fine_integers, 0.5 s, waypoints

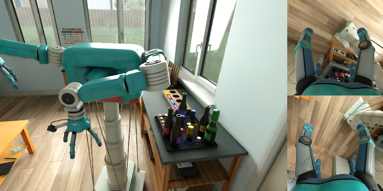R 368 -319 548, 0 0 -100, 0 100 0, 126, tips 0 -73 123, 72 0 123, 0 72 123, -72 0 123. L 416 21 345, 0 0 -100, -1 -100 0, 126, tips 0 73 123, 73 0 123, 0 -73 123, -73 0 123. Base. Camera 861 322 793, -89 -11 -44, -13 99 2
36790,-31902,54808,-77,-31400,24,12610,0,-7261,12319,7242,0,12326,0,7242,12326,-7243,0,12326,41563,2085,34456,31391,-109,-5,12610,0,7271,12313,7279,0,12309,0,-7276,12310,-7280,0,12308,0,0,0

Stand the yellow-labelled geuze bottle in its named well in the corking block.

36703,-31544,54834,5,-31396,2,12610,0,-7253,12323,7235,0,12329,0,7235,12329,-7235,0,12329,41559,2521,34420,31421,-18,-23,12610,0,7272,12312,7279,0,12309,0,-7277,12309,-7280,0,12308,-2056,-1040,1813
